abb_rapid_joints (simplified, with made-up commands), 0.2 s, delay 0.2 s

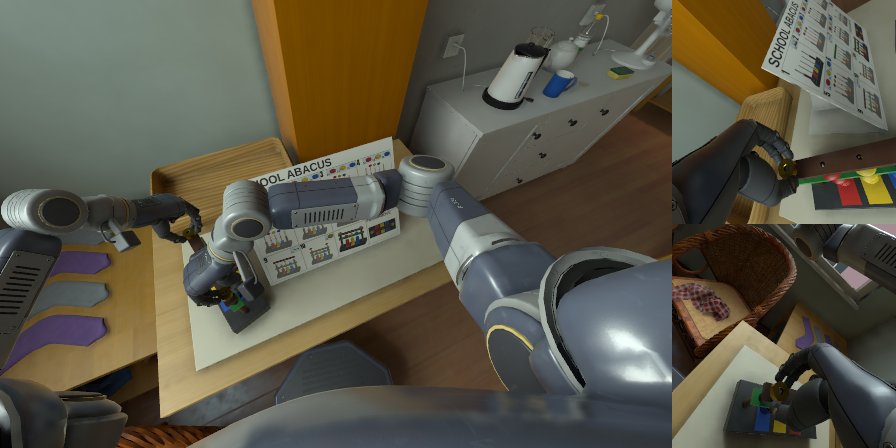R joints -1 69 -84 94 75 -61 -10, 295 180 190, 1 -1 -100, -20 98 -1, 24, tips 15 27 124, 24 66 125, 6 65 126, -10 40 66, -21 39 60. L joints 77 62 -81 103 78 -70 -24, 459 270 189, -1 0 -100, -74 68 1, 20, tips 16 -28 124, 24 -64 125, 6 -64 125, -10 -40 64, -22 -39 58. Torso joints 622. Base. Head -11 57. Camera 101 -11 689, 53 -11 -84, -20 -98 0
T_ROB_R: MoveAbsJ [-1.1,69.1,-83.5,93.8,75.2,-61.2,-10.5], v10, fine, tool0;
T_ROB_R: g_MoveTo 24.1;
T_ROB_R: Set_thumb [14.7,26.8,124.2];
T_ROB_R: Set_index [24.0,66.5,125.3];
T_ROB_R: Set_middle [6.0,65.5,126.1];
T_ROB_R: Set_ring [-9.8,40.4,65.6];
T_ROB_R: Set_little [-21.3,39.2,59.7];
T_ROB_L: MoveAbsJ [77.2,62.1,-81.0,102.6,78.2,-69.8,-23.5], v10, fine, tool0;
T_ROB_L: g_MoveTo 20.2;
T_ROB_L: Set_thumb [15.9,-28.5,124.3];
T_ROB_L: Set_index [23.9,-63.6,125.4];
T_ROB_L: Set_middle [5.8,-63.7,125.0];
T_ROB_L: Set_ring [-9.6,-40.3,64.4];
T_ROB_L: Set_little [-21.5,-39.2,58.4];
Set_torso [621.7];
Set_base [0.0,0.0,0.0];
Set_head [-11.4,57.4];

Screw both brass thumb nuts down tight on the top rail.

T_ROB_R: MoveAbsJ [-6.0,63.6,-83.7,104.7,38.4,-76.3,47.4], v300, fine, tool0;
T_ROB_R: g_MoveTo 4.5;
T_ROB_R: Set_thumb [16.9,47.9,118.0];
T_ROB_R: Set_index [21.9,54.4,122.1];
T_ROB_R: Set_middle [6.0,55.7,121.6];
T_ROB_R: Set_ring [-9.8,40.4,61.5];
T_ROB_R: Set_little [-20.3,39.6,55.9];
T_ROB_L: MoveAbsJ [65.0,66.9,-76.5,83.1,99.7,-86.7,-69.5], v400, fine, tool0;
T_ROB_L: g_MoveTo 4.2;
T_ROB_L: Set_thumb [16.7,-49.7,117.0];
T_ROB_L: Set_index [21.8,-53.6,122.4];
T_ROB_L: Set_middle [5.5,-53.5,120.9];
T_ROB_L: Set_ring [-9.5,-40.3,60.0];
T_ROB_L: Set_little [-20.6,-40.0,54.4];
Set_base [0.1,-0.1,0.0];
Set_head [-11.6,57.4];
